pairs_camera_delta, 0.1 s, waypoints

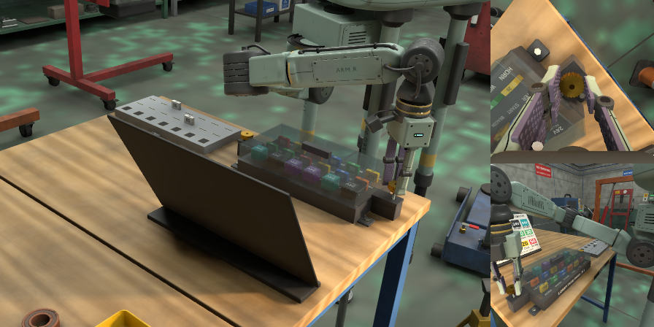R 298 35 1139, -6 88 47, 16 48 -86, 28. Base. Camera 1487, 5 -88 -47

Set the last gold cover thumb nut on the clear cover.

position x=+0 y=+7 z=+4 rotation rx=-0.1 ry=+0.2 rz=+0.0 grip=-27 | base forward=+0 left=+0 turn_left=+0.0
